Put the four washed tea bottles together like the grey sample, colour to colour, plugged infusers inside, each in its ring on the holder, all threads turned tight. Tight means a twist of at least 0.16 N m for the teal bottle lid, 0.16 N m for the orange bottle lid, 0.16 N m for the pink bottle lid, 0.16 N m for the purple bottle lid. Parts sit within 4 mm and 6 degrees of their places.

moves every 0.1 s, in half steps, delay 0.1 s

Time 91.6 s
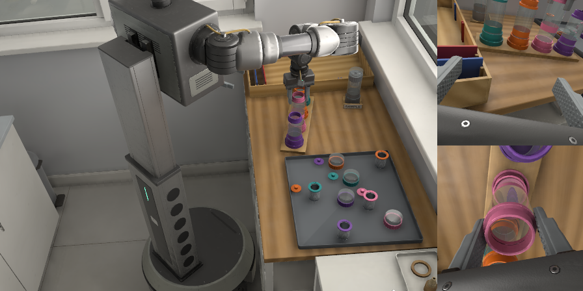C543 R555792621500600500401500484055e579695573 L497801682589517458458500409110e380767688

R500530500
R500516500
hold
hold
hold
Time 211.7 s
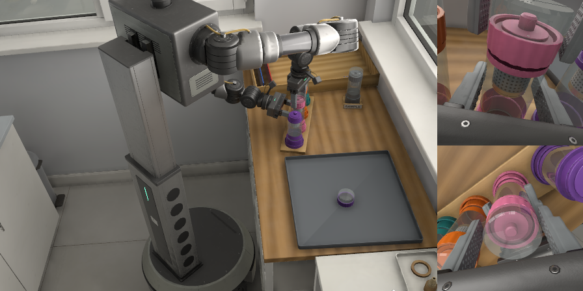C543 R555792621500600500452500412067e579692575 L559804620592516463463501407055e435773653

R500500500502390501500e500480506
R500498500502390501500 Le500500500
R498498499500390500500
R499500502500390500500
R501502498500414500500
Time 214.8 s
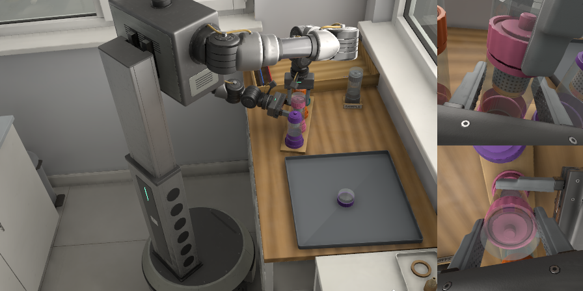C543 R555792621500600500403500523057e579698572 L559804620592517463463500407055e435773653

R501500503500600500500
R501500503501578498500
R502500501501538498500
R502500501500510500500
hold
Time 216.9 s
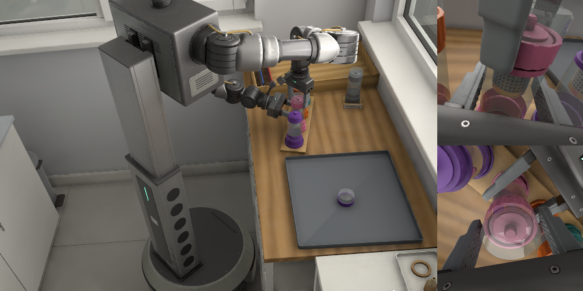C543 R555792621500600500431500572067e579700571 L559804620592516463463501407055e435773653

R501498503500394500500e502476507
R500500500500392500500
R501500498500390500500
R499500497500392500500
R500500500500392500500
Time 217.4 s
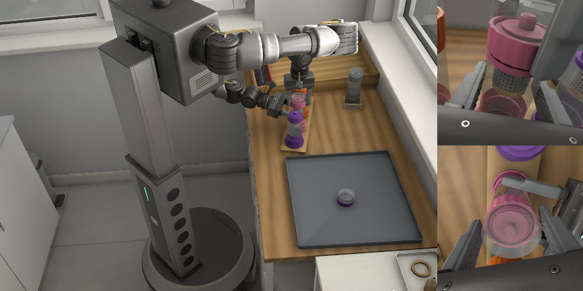C543 R555792621500600500402500482067e579695574 L559804620592516463463501407055e435774653

R499500502500392500500
R500500500500390500500
R500500500500392500500
R500500500500390500500e500480506
R500500500500390500500
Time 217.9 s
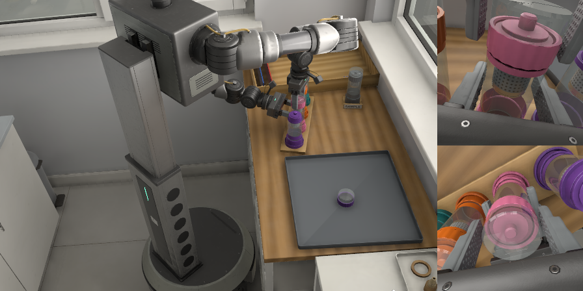C543 R555792621500600500463500407067e579692575 L559804620592516463463501407055e435774653

R500498500500392500500
R498500499500392500500
R500500500500392500500e496484511
R500500500500392500500 Le500500500
R500500500500392500500
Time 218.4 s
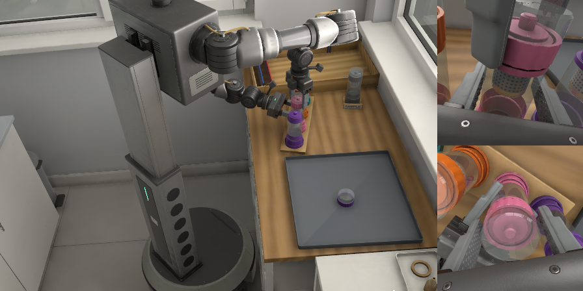C543 R555792621500600500560500420067e579688578 L559803620592516463463501407055e435773653

R499500497500400500500
R499496502500440500500
hold
R500500500
R500500500500500500481
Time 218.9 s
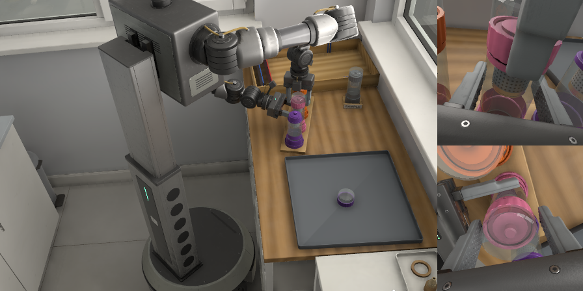C543 R555792621500600500594500465066e578685579 L559804620592516463463501407055e435773653

hold
hold
hold
R501500498500510500500
R501500498500546500500
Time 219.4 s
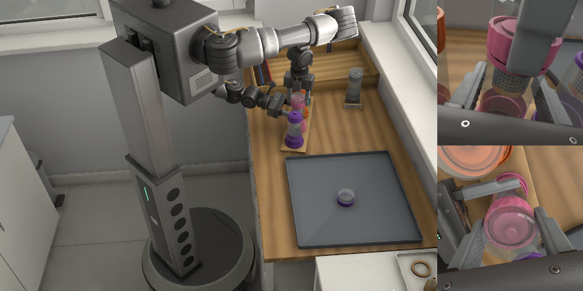C543 R555792621500600500593500464057e578685579 L559804620592516463463501407055e435773653

R500500500500582500500
R500500500500598500500
R500500500500600500500
R500500500500600500500
R500500500501600498500e503510492
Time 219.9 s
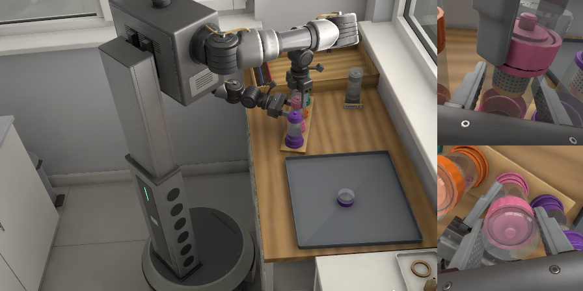C543 R555792621500600500541500409057e579689577 L559804620592516463463501407055e435773653

R500500500501600498500 Le500500500
R499500502501602498500
R499500502501600498500
R500500500500600500500
R502500501500600500500
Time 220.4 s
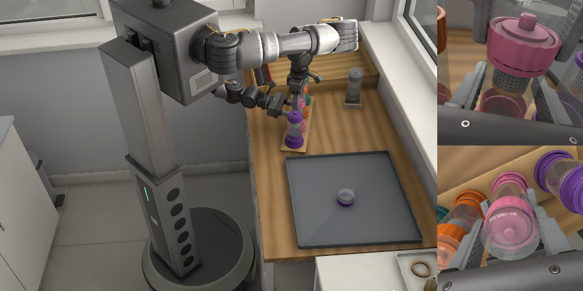C543 R555792621500600500451500413057e579693575 L559804620592516463463501407055e435773653

R501500503501600498500e500514494
R499500502501600498500
R499500502501600498500e499512497
R501500503501600498500
R502500501501600498500
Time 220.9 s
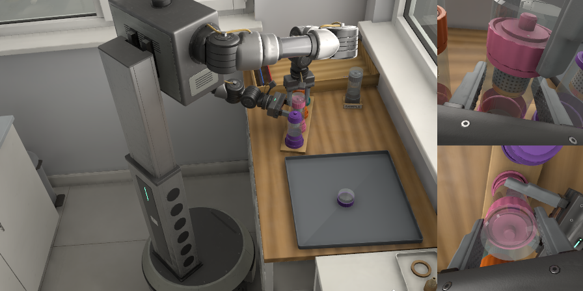C543 R554792621500600500401500487057e579697573 L559804620592516463463500407055e435773653

R502500501501602498500e499512497
R502500501501590498500
R501500503501556498500
hold
hold
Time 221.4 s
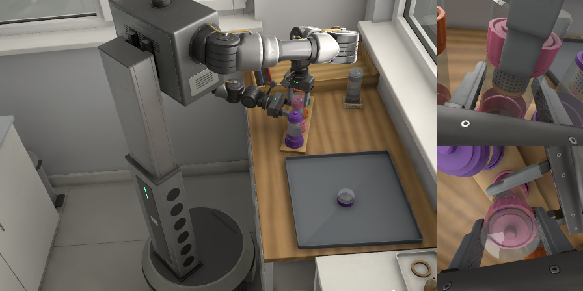C543 R554793621500600500416500555057e579700571 L559804620591516463462500407055e435773653

R500500500500500500500
hold
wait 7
R500500500500500500516 L498500499500500500521
hold
hold
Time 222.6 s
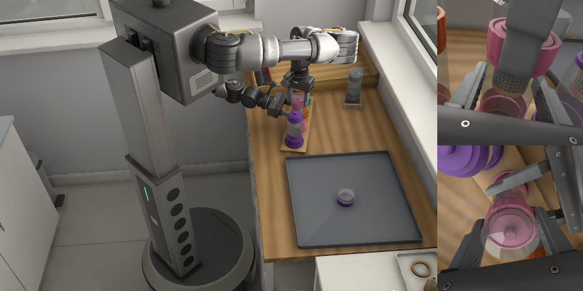C543 R554793621500600500416499555057e579700571 L559804620591517463462500407055e435773653

hold
hold
L500498500
R500492500 L497498501
R502468501500502500500e504460508 L491500503
R502440501500498500500e506432508 L483500507
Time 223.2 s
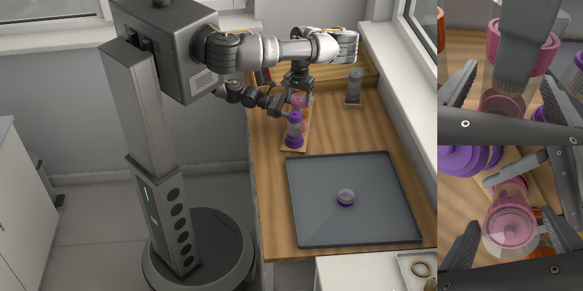C543 R554792621500600500416499555073e579700571 L558803620591517463462500407076e435773653

R502414494500484500500e508408501 L475500511
R504404482498472499500e508404484 L471500511
R511408459498466499500e507402458 L465500512
R519424435500464500500e506422430 L461498515
R526452414500466500500 L458500513
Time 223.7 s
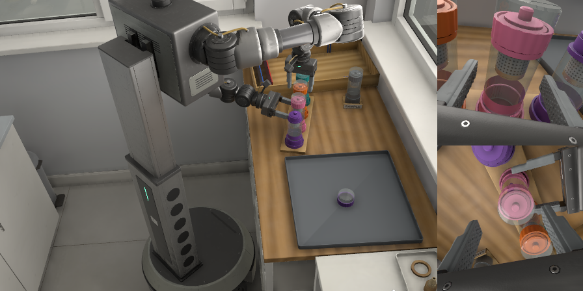C543 R556771617500600500408500540073e581677568 L552804623591517463463500407076e428775655

R524476413499470502500 L460502512500502500500
R514492450499482502500 L477500505e482500534
R504498487498494499500 L494500504e502492545
Le512488546
Le515488545
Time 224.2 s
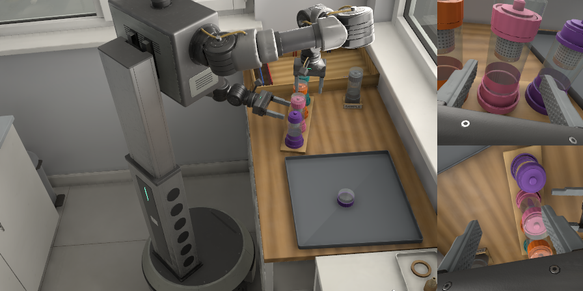C543 R561764601500600500402500519073e582672550 L544804624591517462462501408076e421776662

Le515486543
R507504473500492500503 L490498492e504490533
R520512433500478500500 L471500486500502500500
R527522406502468501500 L464502475
R527530397502466501500 L470500463501502498500
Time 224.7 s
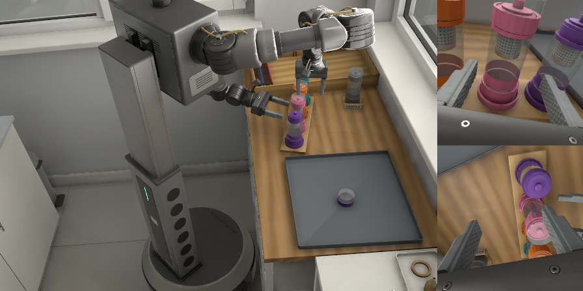C543 R563765596500600500401500512076e582673544 L542804624591517462461500408076e421774672

R528536402500466500500e482522395 L480498453503504499500
R527542404498464499500 L483500450
R528544408498464499500 L490500453500502500500
R527548410500464500500 L497500453498504499500
R527552410500464500500 L507500452
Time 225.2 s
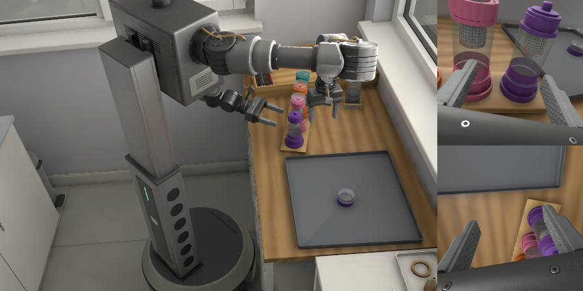C543 R570775570500600500402500480076e577680515 L536804613590517460459501409076e418776666

R526556409501464498500 L523500457500502500500
R525558411501464498500 L533498463500502500500
R526558414500464500500 L540500473
R526560416498464499500 L540500480
R523562417500464500500 L537500485
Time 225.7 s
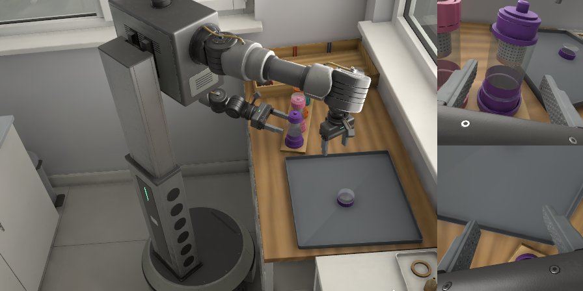C543 R578790545500600500414500449076e567688496 L542804602589516458457501410076e426776658

R524564421501464498500 L532500485
R523566423501466498500 L528498486
R519562435501470498500e492520493 L523498489e529490495
R514554452500474500500e498522499 L517500493e525490502
R507536473500482500500 L511500497
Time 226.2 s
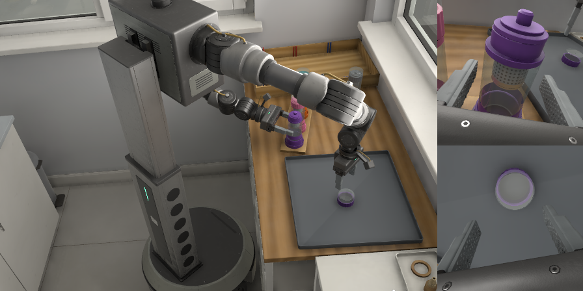C543 R584808524500600500434500424076e562692490 L551804598589516458457501410076e435773654

R503516492
R500502500
hold
L498500499
hold
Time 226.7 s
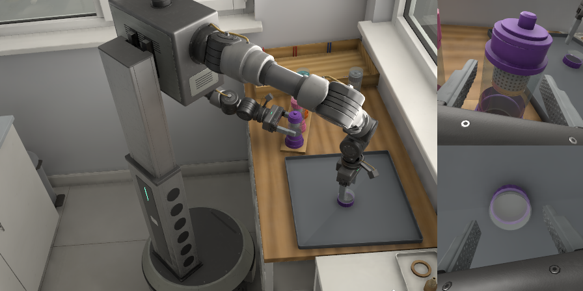C543 R585813521500600500441500419076e562694490 L552804597589516458457501410076e437772654

hold
L500500500
L500500500
hold
hold
R499516502 L501500503
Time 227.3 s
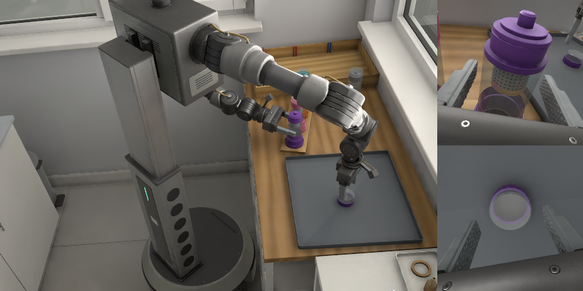C543 R585813521500600500441500420076e562694490 L552804597589516458457501410076e437772653

R499534502
R499544502 L501500503
R500546500
R498544499
R498536499
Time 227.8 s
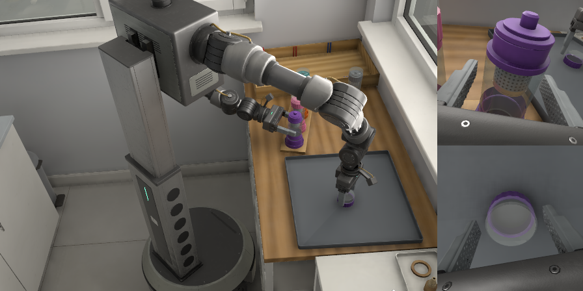C543 R585823521500600500441500420076e565699495 L553804597589516458457501410076e437772654

R498520499
R500506500
hold
R499500502500500500471 L500500500500502500476
hold
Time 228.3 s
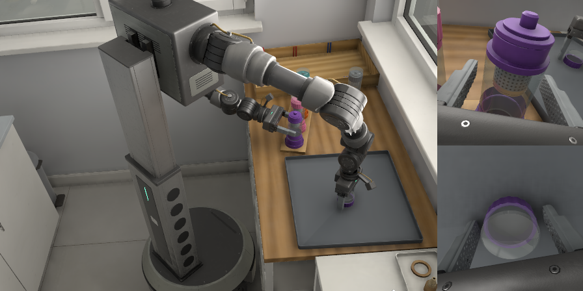C543 R585827521500600500441500420076e566702498 L553804597589516458457501410076e437772654

hold
R500498500
hold
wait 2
L499498502500500500495
hold
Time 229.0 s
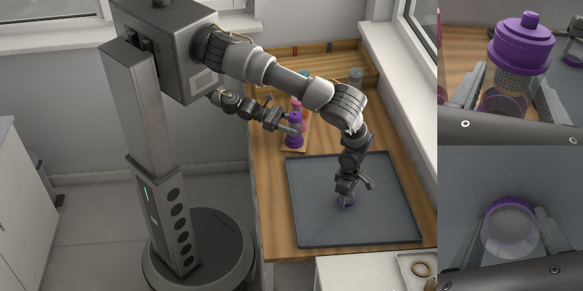C543 R585827521500600500441500420056e567702498 L553804597589516457456501410056e437772654

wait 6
L498498499
hold
hold
hold
R499474502500496500500
R496446505500490500500
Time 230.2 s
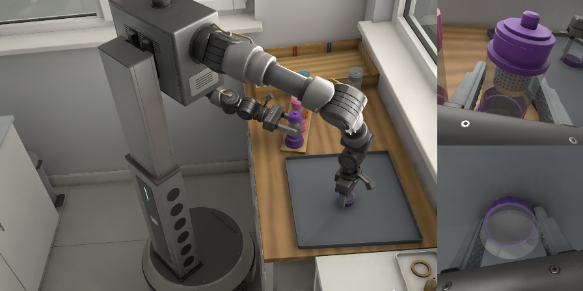C543 R585827521500600500441500420056e567702498 L553804597589516457456501410055e437772654

R490424518500480500500
R483416532500470500500
R477420549500466500500
R473428563500464500500
R469436570498464499500
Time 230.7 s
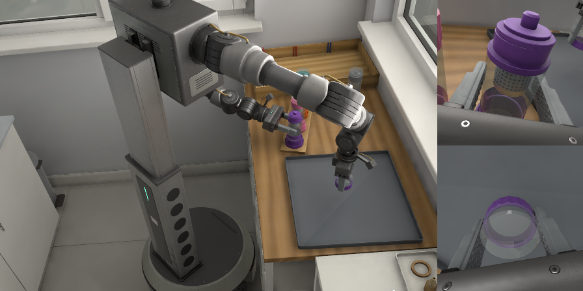C543 R582808528500600501458501409056e562693490 L553804597589516457456501410055e437772654

R467444573497464501500
R464448579499464502500
R463452580500464500500
R462456582500464500500
R462460584499464502500
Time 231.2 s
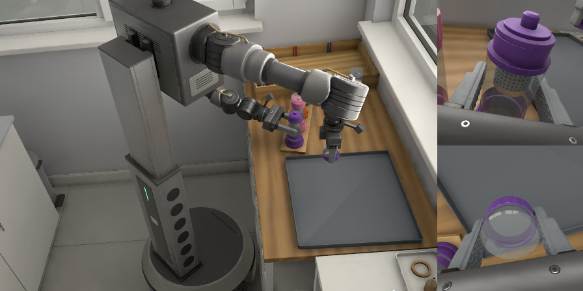C543 R573793548501600500491500400056e567692496 L553804597589516457456501410055e437772654

R461464586499464502500
R461468586500464500500e542494590
R460470588500464500500e542488596
R459474587500464500500e538482607
R459480587499466502500e533478612
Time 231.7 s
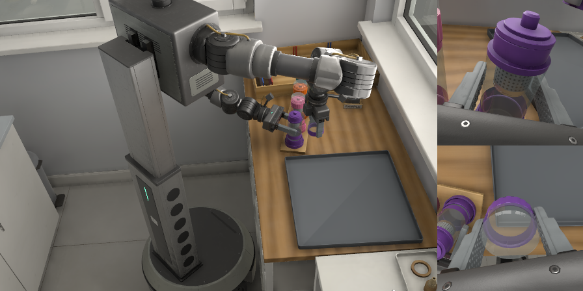C543 R562783571501600500525500403056e578690518 L553804597589516457456501410055e437772654

R460484590499466502500e524482619
R460494590500464500500e517496615
R460504582502466501500e504500611
R471518564502472501500e500496589
R481528538500480500500e497508560
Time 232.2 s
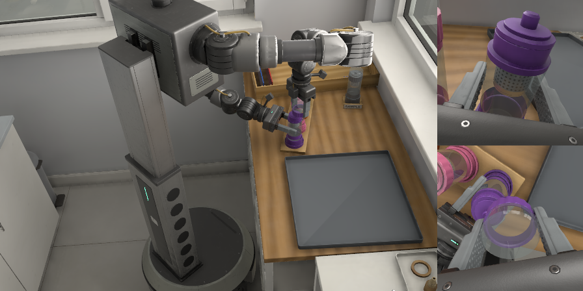C543 R551781594500600500555500417056e583687550 L553804598589516457456501410055e437772654

R491522516500488500500e499508527
Re501502504
hold
hold
R499510502
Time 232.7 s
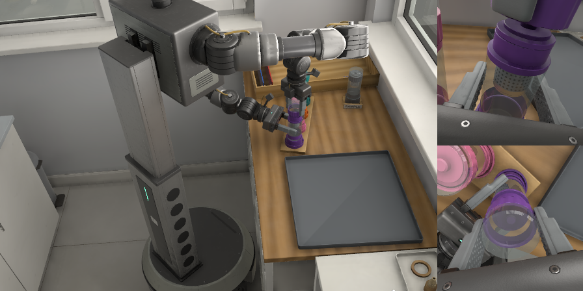C543 R549785599500600500563500423056e583688558 L553804597589516457456501410055e437773654

R499522502500494500500
R500520500500456500500
R501508498500414500500
R501502498500396500500
R498502499500394500500e501494503
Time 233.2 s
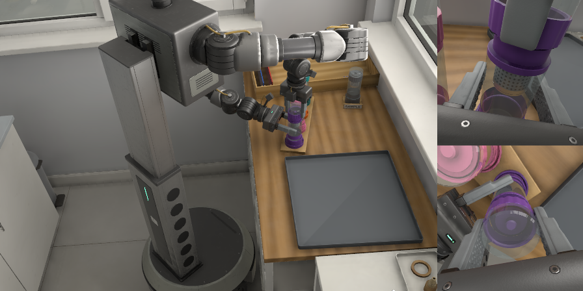C543 R549788599500600500585500447056e583691558 L553804598589516457456501410055e437773654

R497502501500392500500
R499502502500392500500
R500502500500392500500
R500502500500392500500e501494503
R498502499500392500500
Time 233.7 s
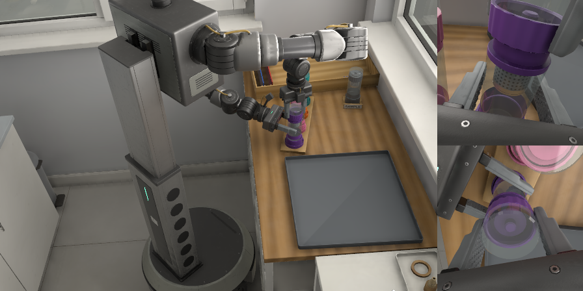C543 R549789600500600500590500543056e583691558 L553804598589516457456501410055e437772654

R498502499500392500500
R498502499499392502500e499494504
R500504500499392502500
R500502500500390500500
R501504498500398500500
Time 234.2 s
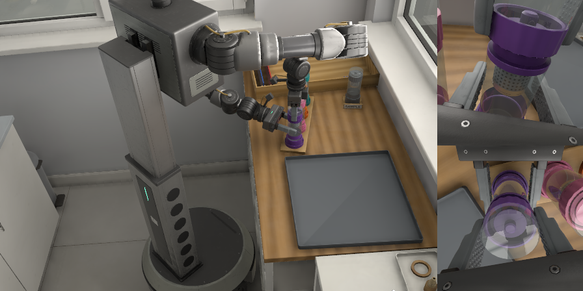C543 R549790599500600500512500599056e582689559 L553804598589516457456501410055e437772654

R500504500500438500500
R500506500500484500500
R498504499500542500500
R500502500500588500500e497504501
R500502500500608500500
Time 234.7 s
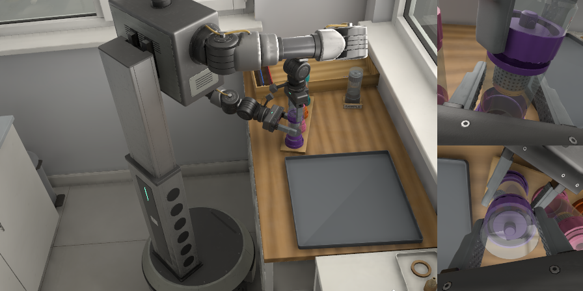C543 R549791599500600500477500597056e582690559 L553804597589517457456500410056e437772654

R500502500500612500500
R500502500500612500500e498506499
R500502500500610500500
R500502500500612500500
R500502500501612498500
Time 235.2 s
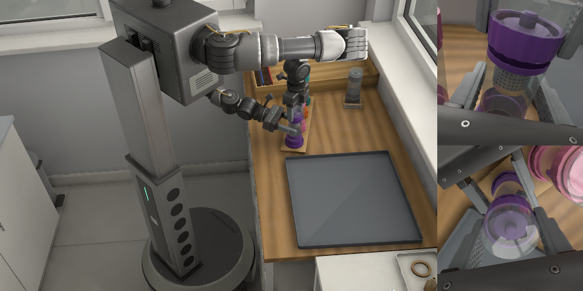C543 R549791599500600500571500570056e582691558 L553804598589517457456501410056e437772654

R500502500501612498500e499502502
R500502500500610500500
R502502501500612500500
R500502500501610498500
R500502500501612498500
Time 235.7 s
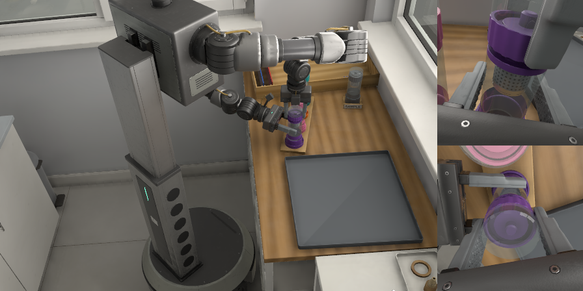C543 R549791599499600500597501475056e582693558 L553804598589517457456501410056e437772654

R502502501501610498500e500502500
R502502501501612498500
R502502501499612497500
R500502500499610497500
R500504500501610498500
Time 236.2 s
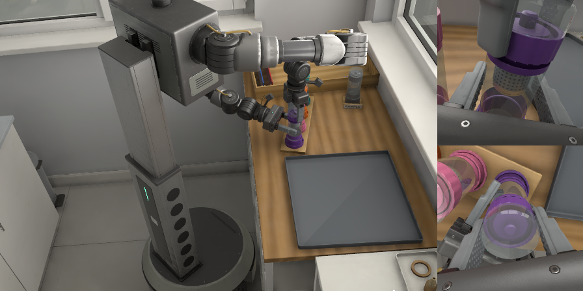C543 R549791599499600500527500404056e582694557 L553804598589516457456501410056e437772654

R501504498501612498500e500502500
R503502499500612500500
R502502501498610499500
R500502500499610497500
R500502500499610497500
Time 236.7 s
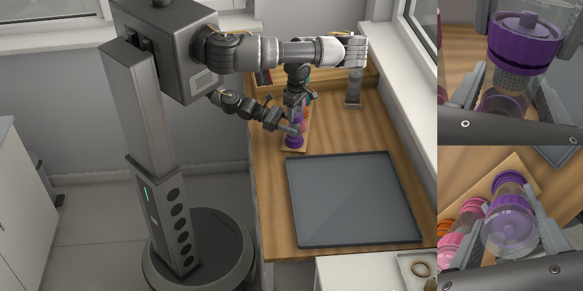C543 R549791599499600500431500427056e582696556 L553804597589517457456500410056e437772654

R501502498500612500500e499504496
R501502498500612500500
R501502498498612499500
R500504500498612499500
R500502500498604499500e499504502
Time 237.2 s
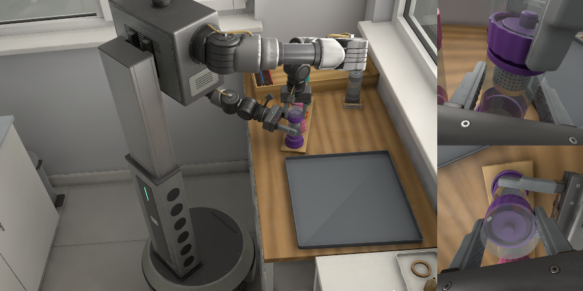C543 R549791599500600500402500522056e582698555 L553804597589517457456500410056e437772654

R500502500500566500500
hold
hold
hold
R500502500498500499510
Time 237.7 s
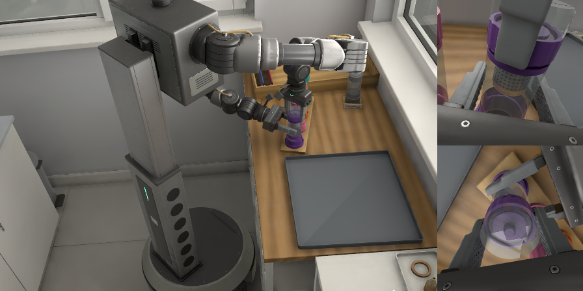C543 R549792599500600500425499566056e582698555 L553804597589517457456500410056e437772654

hold
R500502500500498500500
hold
hold
hold
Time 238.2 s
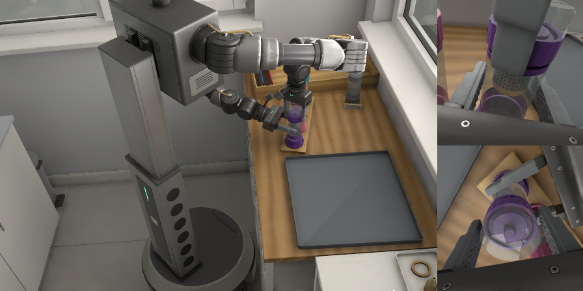C543 R549792599500600500425500566066e582698555 L553804597589516457456501410056e437772654

R500500500500476500500
R500500500500432500500
R498500499500400500500e501494504
R498498499501390498500
R500498500501390498500
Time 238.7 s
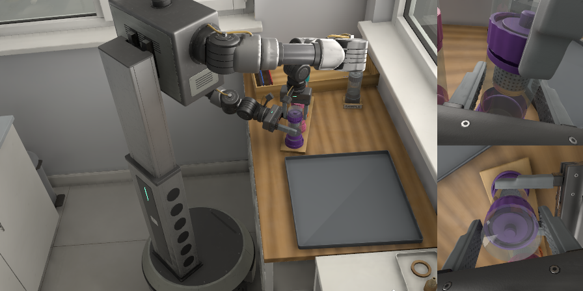C543 R549792599500600500402500518066e582698555 L553804597589516457456501410056e437772654

R500500500500390500500e501490504
R500500500500390500500
R499498502500388500500
R500500500500390500500
R500500500500390500500
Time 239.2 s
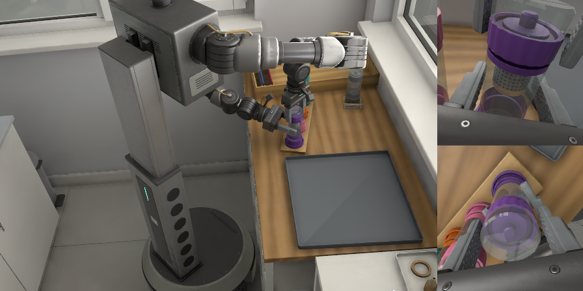C543 R549792599500600500434500425066e582696556 L553804598589516457456501410056e437772654

R500500500500390500500e499490508
R499500502500388500500
R499498502500390500500
R498500499500390500500
R498500499500388500500
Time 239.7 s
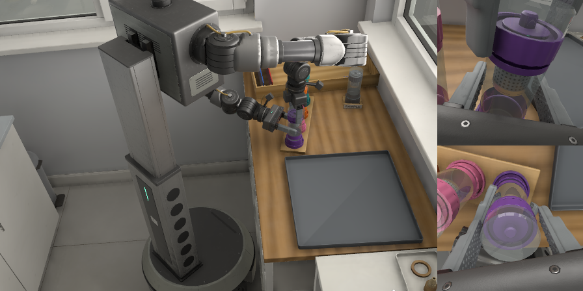C543 R549792599500600500530500405066e582695557 L553804598589516457456501410056e437772654

R498500499500390500500e501494504
R500500500500416500500
R500498500500458500500
hold
hold
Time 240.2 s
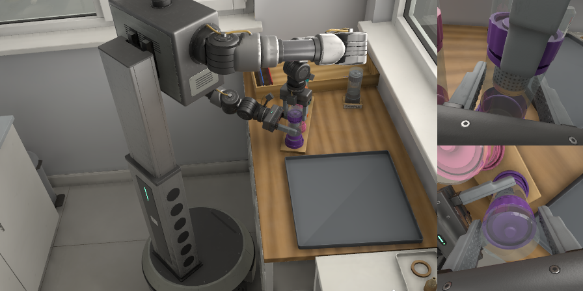C543 R549792599500600500585500447066e582694558 L553804598589516457456501410056e437772654

R500500500500500500481
hold
hold
hold
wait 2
R500500500501522498500
